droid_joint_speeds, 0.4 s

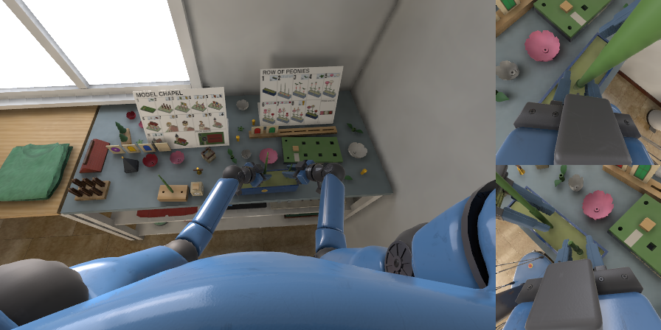R joints 21 -1 87 44 -73 -78, 509 -221 122, 47 53 -71, 75 -66 0, 30. L joints -29 10 72 31 -46 -47, 510 -122 111, 34 -62 -71, -88 -48 0, 30. Torso joints 817. Base. Camera 96 -6 945, 49 -4 -87, -9 -100 0

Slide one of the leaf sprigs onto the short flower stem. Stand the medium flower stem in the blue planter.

[0.26, -0.09, 0.27, 0.02, -0.32, -0.05, 0.64, 0.15, -0.28, 0.55, -0.02, -0.31, 0.01, 0.71, 0.000, 0.000, 0.000, 0.000]
